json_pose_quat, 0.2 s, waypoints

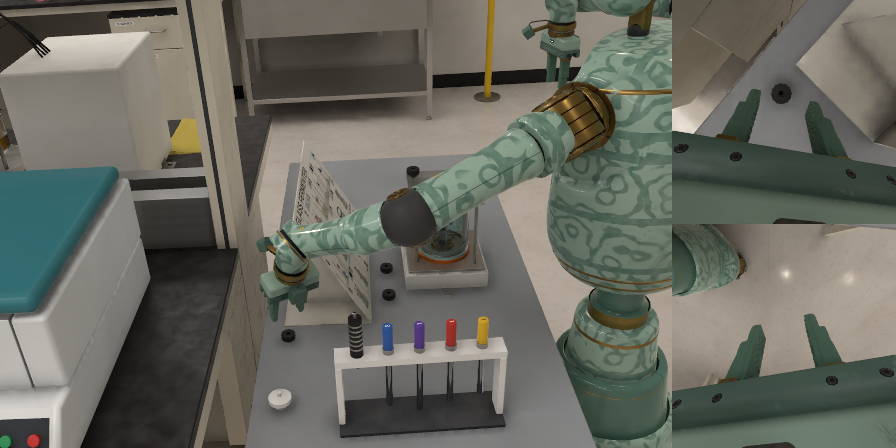R 389 -368 342, 0 0 -100, 87 -49 0, 44. L 476 536 86, 32 -9 -94, -28 -96 0, 50. Base. Camera -481 1296 982, 63 -60 -50, -72 -70 -6
{"right": {"position": [0.389, -0.368, 0.342], "rotation": [0.002, 0.863, 0.505, 0.000], "gripper": 0.044}, "left": {"position": [0.476, 0.536, 0.086], "rotation": [0.022, 0.976, -0.140, 0.168], "gripper": 0.050}, "base": [0.000, 0.000, 0.000]}

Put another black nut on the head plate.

{"left": {"position": [0.475, 0.535, 0.057], "rotation": [0.020, 0.975, -0.142, 0.169]}}
